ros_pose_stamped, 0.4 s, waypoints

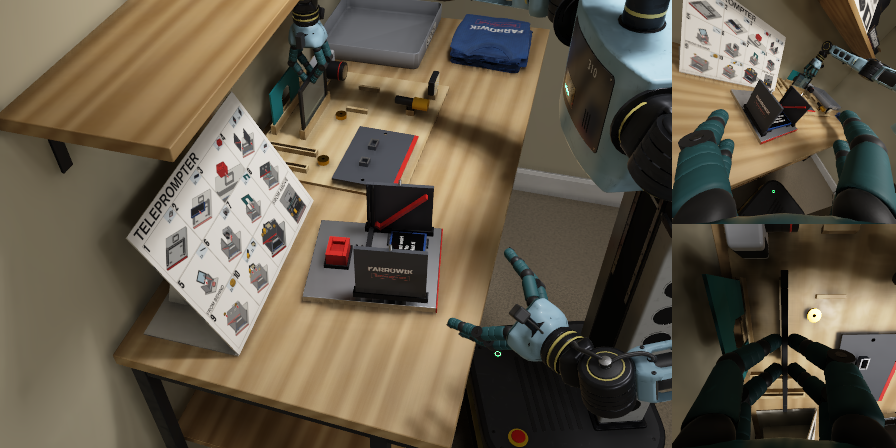R 576 -473 142, -1 0 -100, -93 37 1, 4, tips 19 -9 132, 19 11 132, -19 11 131, -19 -9 131. L 313 292 214, 48 -85 -20, -68 -51 53, 112, tips 19 66 131, 19 -66 131, -19 -66 131, -19 66 131. Base. Camera 521 958 1024, 1 -72 -69, -100 3 -5
right_pose: {position: {x: 0.5764, y: -0.4732, z: 0.1416}, orientation: {x: 0.561, y: -0.828, z: -0.001, w: 0.003}}
right_gripper: {position: 0.0042}
right_thumb: {thumb_x: 0.0185, thumb_y: -0.0094, thumb_z: 0.1317}
right_index: {index_x: 0.0186, index_y: 0.0110, index_z: 0.1316}
right_middle: {middle_x: -0.0186, middle_y: 0.0111, middle_z: 0.1315}
right_ring: {ring_x: -0.0186, ring_y: -0.0092, ring_z: 0.1313}
left_pose: {position: {x: 0.3129, y: 0.2919, z: 0.2144}, orientation: {x: 0.752, y: -0.185, z: 0.435, w: 0.459}}
left_gripper: {position: 0.1117}
left_thumb: {thumb_x: 0.0186, thumb_y: 0.0660, thumb_z: 0.1311}
left_index: {index_x: 0.0186, index_y: -0.0661, index_z: 0.1310}
left_middle: {middle_x: -0.0186, middle_y: -0.0661, middle_z: 0.1310}
left_ring: {ring_x: -0.0186, ring_y: 0.0661, ring_z: 0.1311}
base: {forward: 0.0000, left: 0.0000, turn_left: 0.000}

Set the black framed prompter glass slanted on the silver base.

right_pose: {position: {x: 0.5764, y: -0.4732, z: 0.1432}, orientation: {x: 0.561, y: -0.828, z: -0.002, w: 0.003}}
right_gripper: {position: 0.0000}
right_thumb: {thumb_x: 0.0185, thumb_y: 0.0220, thumb_z: 0.1104}
right_index: {index_x: 0.0186, index_y: -0.0322, index_z: 0.0972}
right_middle: {middle_x: -0.0186, middle_y: -0.0313, middle_z: 0.0979}
right_ring: {ring_x: -0.0186, ring_y: 0.0316, ring_z: 0.0987}
left_pose: {position: {x: 0.3129, y: 0.2918, z: 0.2144}, orientation: {x: 0.752, y: -0.185, z: 0.435, w: 0.459}}
left_thumb: {thumb_x: 0.0186, thumb_y: 0.0661, thumb_z: 0.1310}
left_ring: {ring_x: -0.0186, ring_y: 0.0661, ring_z: 0.1310}
